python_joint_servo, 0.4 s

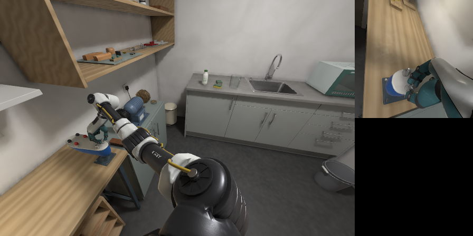R joints 59 25 51 51 -101 -70, 596 -368 1027, 0 0 -100, 45 90 0, 14, tips 15 30 125, 24 59 125, 6 59 125, -10 40 66, -21 39 59. Torso joints 417. Base. Camera 30 -86 1535, 31 -74 -60, -92 -39 1
arm.servo_j([1.026, 0.439, 0.882, 0.890, -1.760, -1.219])
arm.gripper.move(0.014)
arm.move_thumb(0.015, 0.030, 0.125)
arm.move_index(0.024, 0.059, 0.125)
arm.move_middle(0.006, 0.059, 0.125)
arm.move_ring(-0.010, 0.040, 0.066)
arm.move_little(-0.021, 0.039, 0.059)
torso.move(0.417)
base.move(0.000, 0.000, 0.000)

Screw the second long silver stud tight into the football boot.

arm.servo_j([0.757, 0.465, 1.329, 0.781, -1.569, -0.574])
arm.gripper.move(0.000)
arm.move_thumb(0.015, 0.040, 0.123)
arm.move_index(0.023, 0.055, 0.124)
arm.move_middle(0.006, 0.055, 0.124)
arm.move_ring(-0.010, 0.040, 0.064)
arm.move_little(-0.021, 0.039, 0.057)
